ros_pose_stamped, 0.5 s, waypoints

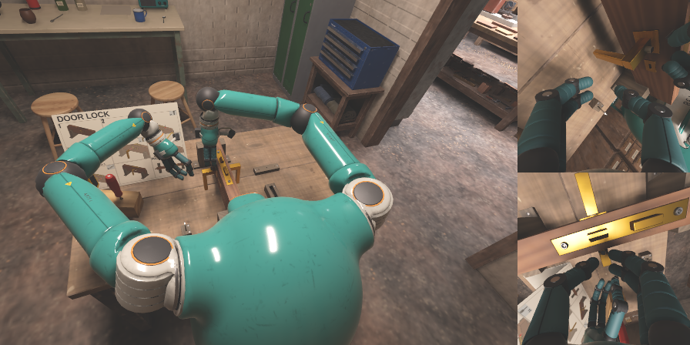R 444 36 199, -10 3 -99, -97 22 10, 13, tips 0 -16 146, 12 15 147, -12 14 146. L 449 126 147, -41 -45 -79, -54 -58 61, 30, tips 0 24 145, 12 -23 147, -12 -23 147. Base. Camera -170 162 856, 58 -31 -75, -35 -93 11
right_pose: {position: {x: 0.4437, y: 0.0359, z: 0.1992}, orientation: {x: 0.624, y: -0.779, z: -0.044, w: 0.028}}
right_gripper: {position: 0.0129}
right_thumb: {thumb_x: 0.0000, thumb_y: -0.0155, thumb_z: 0.1459}
right_index: {index_x: 0.0115, index_y: 0.0146, index_z: 0.1467}
right_middle: {middle_x: -0.0115, middle_y: 0.0145, middle_z: 0.1463}
left_pose: {position: {x: 0.4490, y: 0.1265, z: 0.1470}, orientation: {x: 0.882, y: -0.344, z: -0.115, w: 0.301}}
left_gripper: {position: 0.0301}
left_thumb: {thumb_x: 0.0000, thumb_y: 0.0240, thumb_z: 0.1451}
left_index: {index_x: 0.0115, index_y: -0.0233, index_z: 0.1466}
left_middle: {middle_x: -0.0115, middle_y: -0.0230, middle_z: 0.1469}
base: {forward: 0.0000, left: 0.0000, turn_left: 0.000}

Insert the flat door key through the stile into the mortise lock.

right_pose: {position: {x: 0.4505, y: 0.0012, z: 0.2624}, orientation: {x: 0.626, y: -0.780, z: -0.012, w: 0.005}}
right_gripper: {position: 0.0500}
right_thumb: {thumb_x: 0.0000, thumb_y: -0.0341, thumb_z: 0.1458}
right_index: {index_x: 0.0115, index_y: 0.0331, index_z: 0.1467}
right_middle: {middle_x: -0.0115, middle_y: 0.0331, middle_z: 0.1463}
left_pose: {position: {x: 0.4447, y: 0.1261, z: 0.1442}, orientation: {x: 0.902, y: -0.321, z: -0.083, w: 0.277}}
left_gripper: {position: 0.0303}
left_thumb: {thumb_x: 0.0000, thumb_y: 0.0246, thumb_z: 0.1450}
left_index: {index_x: 0.0115, index_y: -0.0234, index_z: 0.1465}
left_middle: {middle_x: -0.0115, middle_y: -0.0239, middle_z: 0.1469}
base: {forward: -0.0001, left: 0.0000, turn_left: 0.000}
